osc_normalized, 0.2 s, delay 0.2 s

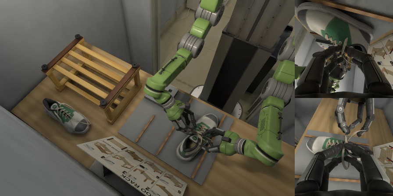R 506 -12 138, 1 75 -66, 98 13 16, 0, tips 19 -8 146, 18 8 147, -18 7 143, -18 -4 142. L 512 69 139, -1 -75 -66, 98 13 -16, 0, tips 18 2 144, 18 -9 144, -18 -8 147, -18 31 147. Base. Camera 878 60 1024, -38 -31 -87, -57 82 -4

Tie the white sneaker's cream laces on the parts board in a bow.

[0.004, 0.004, -0.001, -0.003, 0.050, -0.040, 1.00, 0.000, 0.000, 0.000, 0.000, 0.000, 0.000, 0.000, 0.000, 0.000, 0.000, 0.000, 0.000, -0.004, -0.006, 0.003, 0.004, -0.054, -0.041, 1.00, 0.000, 0.000, 0.000, 0.000, 0.000, 0.000, 0.000, 0.000, 0.000, 0.000, 0.000, 0.000, 0.000, 0.000, 0.000]
